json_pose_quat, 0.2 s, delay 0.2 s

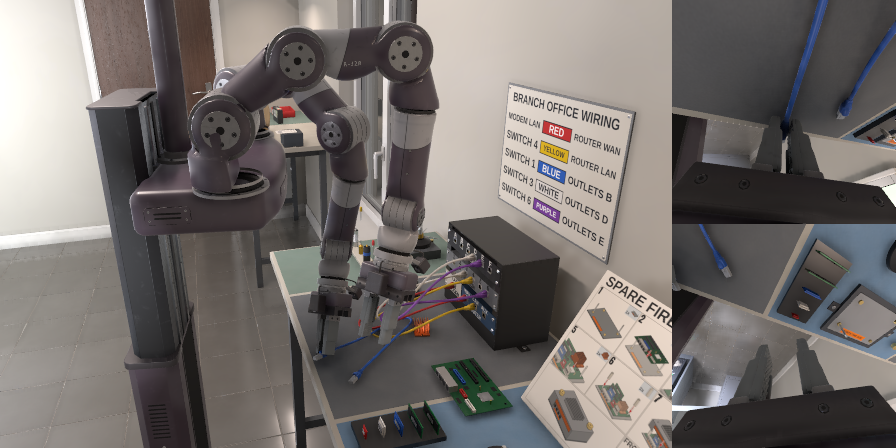R 301 -260 181, -26 -27 -93, 73 -68 -1, 32. L 219 -81 31, -17 -50 -85, 58 -75 33, 12. Base. Camera 173 -1091 735, 7 92 -38, 100 -8 -2
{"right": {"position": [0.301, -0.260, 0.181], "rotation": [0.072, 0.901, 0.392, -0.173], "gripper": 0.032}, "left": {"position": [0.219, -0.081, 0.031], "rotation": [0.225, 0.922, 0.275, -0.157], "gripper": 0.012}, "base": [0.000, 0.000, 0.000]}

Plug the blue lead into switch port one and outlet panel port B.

{"right": {"position": [0.303, -0.207, 0.151], "rotation": [0.072, 0.899, 0.397, -0.173]}, "left": {"position": [0.191, -0.049, 0.032], "rotation": [0.307, 0.927, 0.156, -0.151], "gripper": 0.000}}
